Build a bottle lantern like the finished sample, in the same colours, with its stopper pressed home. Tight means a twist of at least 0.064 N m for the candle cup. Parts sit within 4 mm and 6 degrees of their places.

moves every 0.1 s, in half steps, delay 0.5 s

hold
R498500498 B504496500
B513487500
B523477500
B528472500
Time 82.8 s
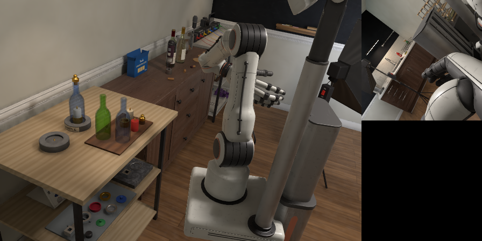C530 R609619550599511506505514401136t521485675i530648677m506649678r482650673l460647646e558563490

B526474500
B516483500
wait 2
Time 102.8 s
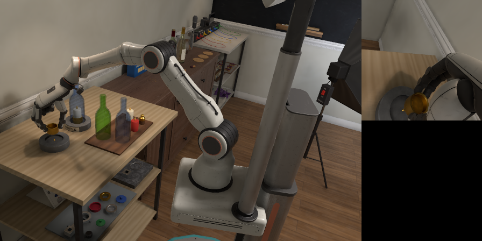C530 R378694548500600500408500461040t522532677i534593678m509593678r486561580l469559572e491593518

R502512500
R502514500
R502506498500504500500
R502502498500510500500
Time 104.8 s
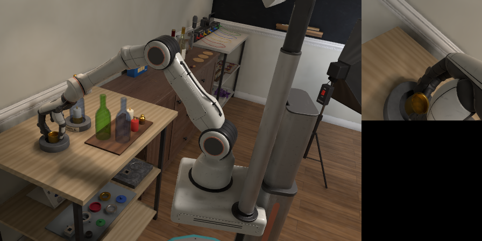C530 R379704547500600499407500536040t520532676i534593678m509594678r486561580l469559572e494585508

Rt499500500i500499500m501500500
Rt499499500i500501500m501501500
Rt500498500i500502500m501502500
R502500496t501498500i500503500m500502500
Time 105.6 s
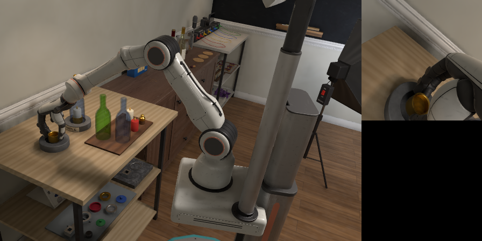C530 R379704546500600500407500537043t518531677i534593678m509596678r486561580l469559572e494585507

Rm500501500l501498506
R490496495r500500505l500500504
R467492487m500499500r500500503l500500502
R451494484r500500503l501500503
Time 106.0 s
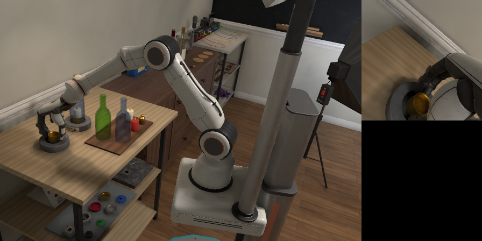C530 R379705546500600500407500537054t520526676i534601678m509602678r486560582l469558574e494585507

R446494493l501500502
R451496512t499504500r500499502l501500502
R459496532t497505500
R474496548
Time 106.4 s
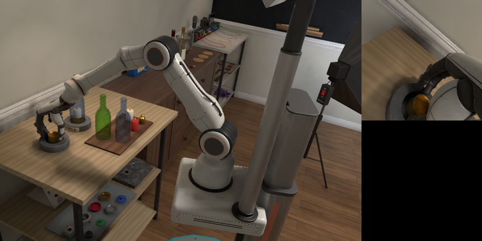C530 R377704545500600500407500538057t521527676i534606678m509606678r486558590l469556581e493585507

R495498556502500502500t494503500
R519498554t493499500
R538500544t494496500
R550500527t496492500
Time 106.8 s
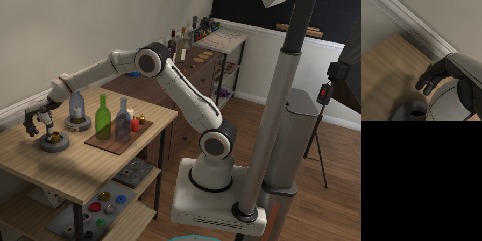C530 R366704545501600499407501538058t525526677i534606678m509605678r486557593l470556584e487592507

R556500505t499492500
R552500483t501492500
R541500464t502494500
R524498452t504496501
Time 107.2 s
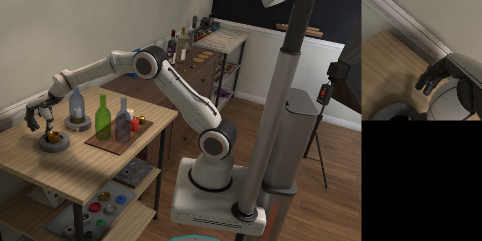C530 R365704556500600500407500538049t520535676i534606678m509605678r486557594l470556584e485596512

R503498446
R480498452t504501501
R463498463t504504500
R454498480t503506500
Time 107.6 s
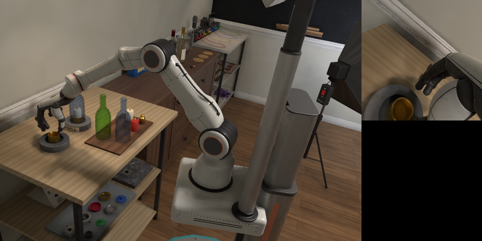C530 R376704556499600500407499538058t517527676i534606678m509605678r486557594l470556584e491589512

R450498502t502508499
R456496524t500507499
R468498541t498506499
R487496553t496503499
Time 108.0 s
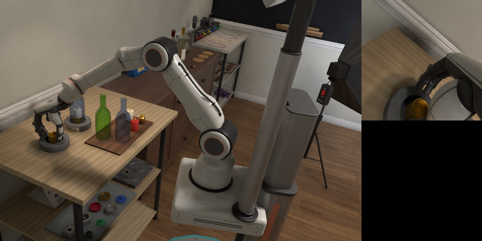C530 R375704545500600500407500538063t521521677i534606678m509605678r486557594l470556584e492586507

R509498555t494501500
R532498549t494497500
R547500534t495494501
R555500513t497492501
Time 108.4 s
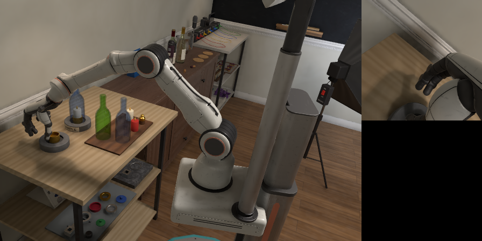C530 R365704546501600500408501538056t526529677i534606678m509605678r486557594l470556584e485593508

R557502489t499492501
R547500470t501493501
R530500455t503495501
R509498447t504497501
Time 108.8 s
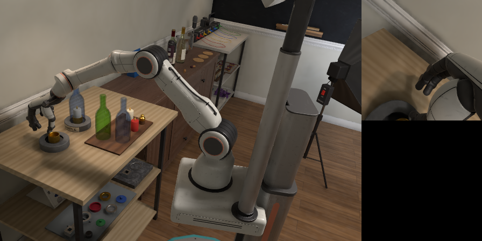C530 R366704556500600500407500538049t521535675i534606678m509605678r486557594l470556584e485596512

R489498447t505500500
R470498457t506503500
R456498474t504505500
R450498496t502506500
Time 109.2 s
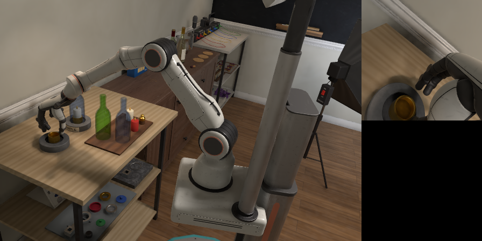C530 R377704554499600500407499538058t517526676i534606678m509605678r486557594l470556584e492588511

R450498516t500507499
R461498535t498506499
R479498550t497506499
R503498556t495503499
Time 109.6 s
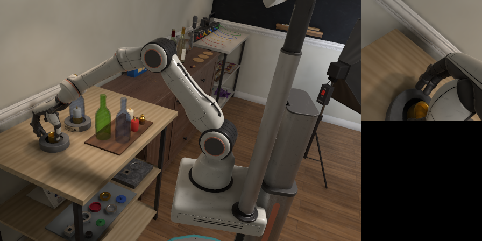C530 R373704544500600500407500538063t523522677i534606678m509605678r486557594l470556584e491587507

R525500554t494500500
R543500540t493497500
R556500523t494494501
R558500497t497492501
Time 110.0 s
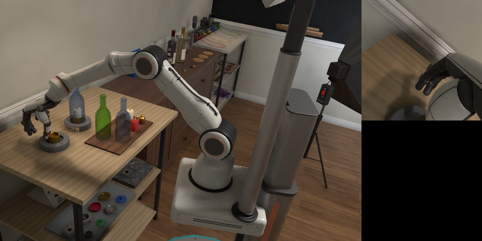C530 R363704548501600500408501538055t526529677i534606678m509605678r486557594l470556584e484595508

R554500475t500492501
R540500457t501494501
R527500442t503495501
R517500449t504498500
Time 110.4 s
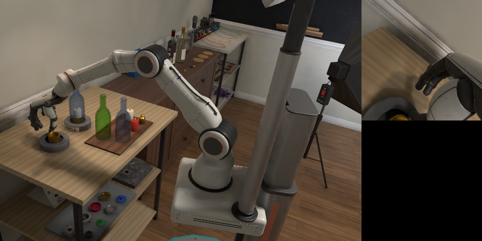C530 R367704557500600500407500538049t521535675i534606678m509605678r486557594l470556584e486595513

R508498475t503501500
Rt501503500
R502498500
Rt500502500
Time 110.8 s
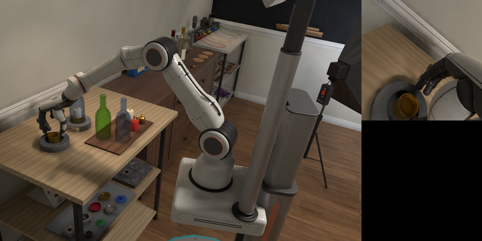C530 R378704552499600500407499538059t518526677i534606678m509605678r486557594l470556584e492587510

Rt500505500i500494500m500495500
Rt500506500
Ri500494500m500494500
Rt500505500i500494500m500494500
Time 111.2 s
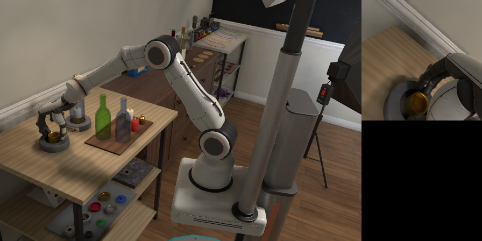C530 R380705547500600500407500538058t521526677i534606678m509605678r486557594l470556584e494584507

Rt500505500i500494500m500495500
Rt500500499i500494500m500494500
Rt500502499i499498499m500499499
Rt500507499i499497499m500498499r500500499l500500499
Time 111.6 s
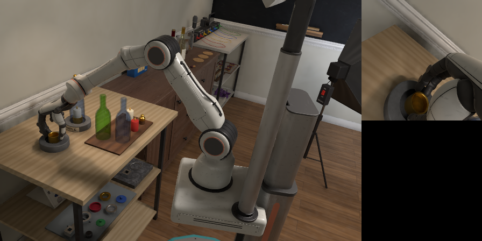C530 R380705547500600500407500538048t521532677i534600678m509601678r486557594l470556584e494585507

Rt501512498i499496498m500497498r500500496l500500496
Rt501512498i499495499m500495499l501500496
R502498498500506500500r500500496l501501496
R502498498498516500500i499494499m500495498r500500496l501501496
R500498498500524500500r500500496
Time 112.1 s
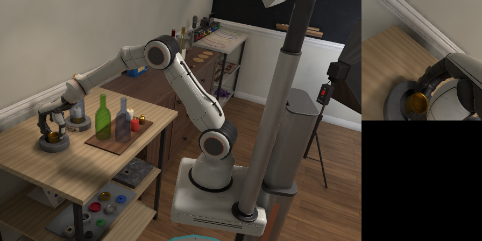C530 R380704547500600500407500538042t521532677i534595679m509596679r486557594l470556584e494585507

R500498498500528500500r500501496l500501497
R502498498500528500500r500501496l500501497
R502498498500526500500
R500498498502526500500t504511498r499501496l500501497
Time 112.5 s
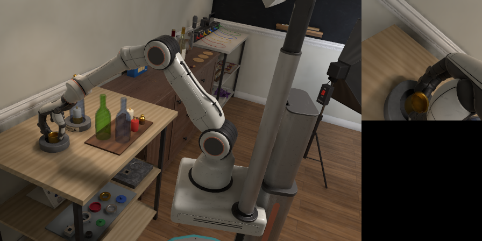C530 R380705547500600500408500540040t521535677i534596678m509596678r486557590l470556580e494585507

R500498498502528498500
R500498498500542498500
R500498498500564500500t505511498r500502498l500501499
R502498500502582500500
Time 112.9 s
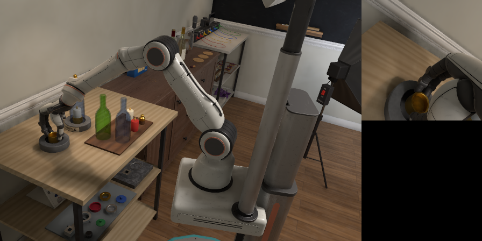C530 R380705547500600499418500557040t519535676i534595678m509597678r486557585l470558576e493585505

R502498500502586498500t505510498i499496499m499492498r500502499
R502498500500586498500
R502500500500570498500
R504500498500534496500
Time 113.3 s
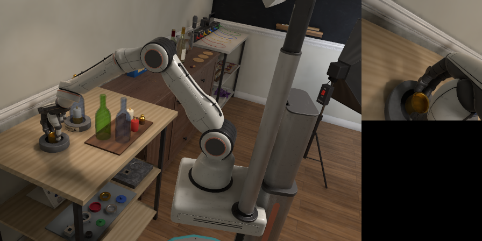C530 R380705547500600499430500571040t518535676i534595678m509597678r486558581l469559573e491586502

R504500496500508496500
hold
hold
Rt501505499i500498499m500495498
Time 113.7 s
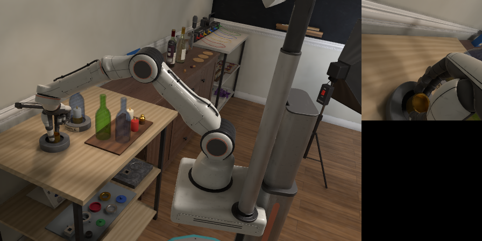C530 R379704547499600499490501599040t521535676i534594678m509599678r486560580l469559573e481595498

Rt500501500i500499500m500499500
R504500498500502500500t500499500i500501500m500501500
R504500498t500498500i500502500m500501500
Rt500498500i500502500m500502500
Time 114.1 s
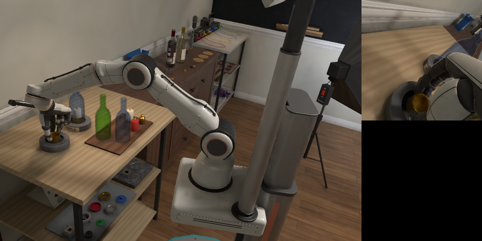C530 R379704547500600500505500600039t522536676i534594678m509598678r486560580l469559573e477600498

Rt500497500i500502500m500502500
Rt500492500i499511500m500508499r500498503l500499502
Rt500491500i499515500m500508499r500498509l501497507
Ri499511500r500498508l501498505
Rt499497500i500503500m500502500l502497505
R502488500t499504500i500498500m500499500r500499507l501499506
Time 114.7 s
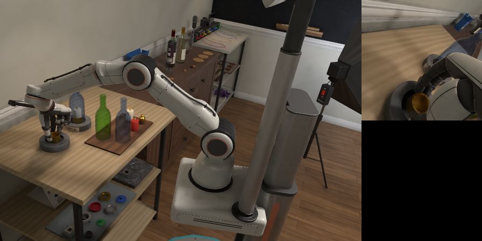C530 R379704547500600500506500600044t522534676i534597678m509601679r486560580l469559573e477600498

R502470500t500509500i500496500m500497500r500500504l501499504
R506446503500498504500t500503500i500496500m500496500r500500504l500500504
R512430505497494510500t500502500i500498500m500498500
R523416514497490516500t500497500i500498500m500499500
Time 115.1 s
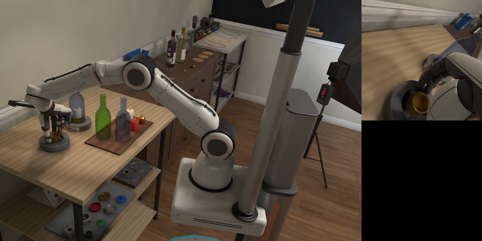C530 R379705547500600500506500600063t522525676i533610678m509609678r486558587l469557578e477600498

R536408527494488522500
R545406536492488525500
R553408541492486523500
R557412541492486521500
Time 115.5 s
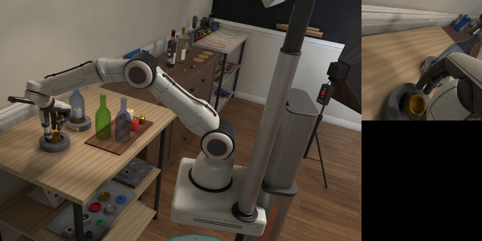C530 R379701547500600500505500600056t522530676i533608678m509607678r486557592l470556583e479597497

R558414543494488522500
R562420546494488520500
R566428548494488518500
R572434553497490516500
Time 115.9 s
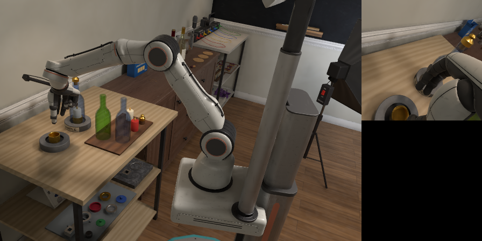C530 R385680552483598495496504600056t521528676i533605678m509605678r486557593l470555584e497580498

R577444555497492516500
R581456559497494514500
R585472562499494512500
R583490560499496512500
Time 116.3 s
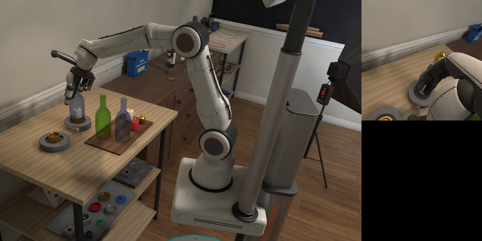C530 R395663560470595489486507599056t521528676i533605678m509605678r486557593l470555584e518568498

R581506559499498510500
R577518557501500508500
R572528553501500506500
R568536548502500504500
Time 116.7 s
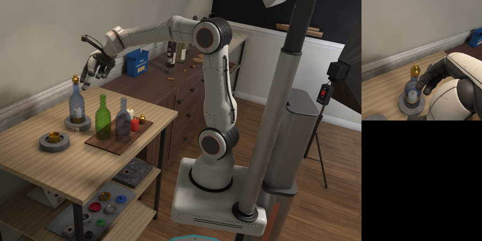C530 R410650572459590483477508597056t521528676i533605678m509605678r486557593l470555584e533563496

R564542548502502504500
R560548546
R558552543502502502500
R555556541504502502500
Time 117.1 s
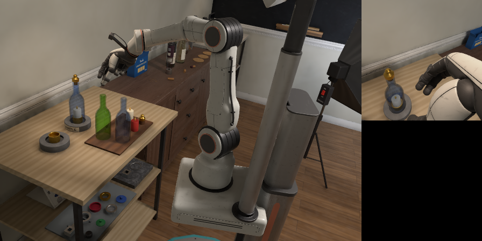C530 R427648585452586481474507596056t521528676i533605678m509605678r486557593l470555584e540562495

R555558539504504502500
R553562539502504502500
R551566539502504502500
R549570539
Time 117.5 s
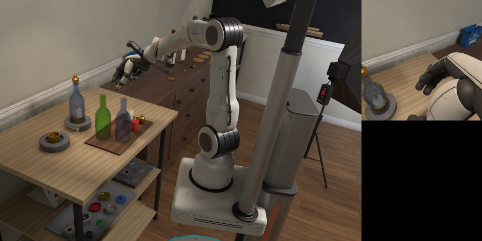C530 R443658598448584482474505596056t522528676i533605678m509605678r486557593l470555584e540563499

R545570536504502502500
R535562531504504502500
R526550520
R513528509
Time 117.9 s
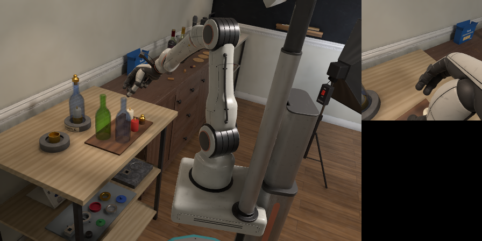C530 R454670607446582484475503597056t522528676i533605678m509605678r486557593l470555584e539565507

R504510502
R500500498502500500500
hold
R500498498
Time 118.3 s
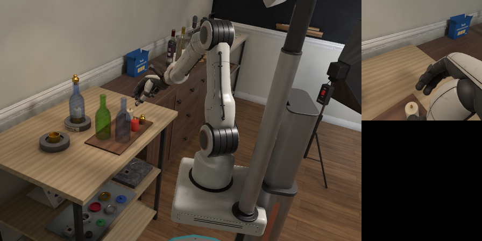C530 R464686616444582486477501597056t521528676i533605678m509605678r486557593l470555584e538569519

R494504499
R488516501
R478528500
R470538499
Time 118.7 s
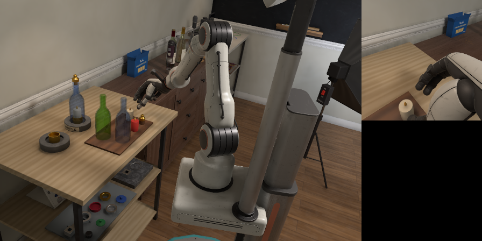C530 R465689618443581487478500597056t521528676i533605678m509605678r486557593l470555584e538570522

R470542497
R474536494
R478530494
R482526494
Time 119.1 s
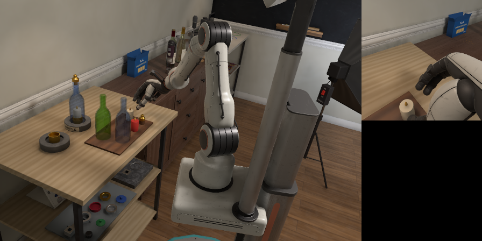C530 R464691618444582487478500597056t521528676i533605678m509605678r486557593l470555584e537571524

R486516495
R494506495
R500498498500500500500
hold
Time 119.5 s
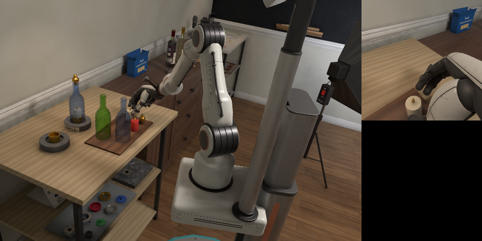C530 R458700618444582487478500597056t521528676i533605678m509605678r486557593l470555584e532575529

hold
hold
hold
hold
